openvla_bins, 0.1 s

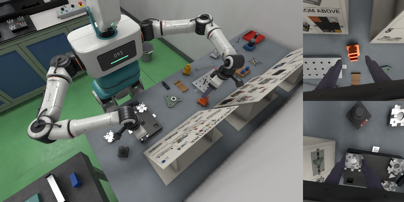R -51 177 785, 16 46 87, -60 -66 46, 50. L 331 -52 858, -10 45 89, -70 60 -38, 73. Base. Camera 1630, -2 -55 -83

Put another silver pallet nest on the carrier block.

128 129 129 128 128 128 80 128 128 128 128 128 128 145 128 128 128
